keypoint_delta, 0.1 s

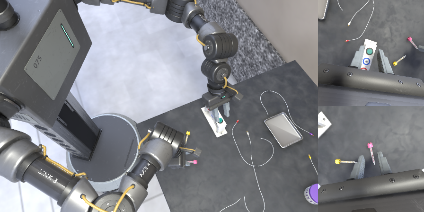R 50 908 231, 38 93 -2, -5 0 -100, 32. L 186 856 376, 20 90 -38, -88 0 -47, 33. Camera 969, -5 90 44, 100 6 0

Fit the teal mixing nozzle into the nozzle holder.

R500500500 L499522499507501502496500498
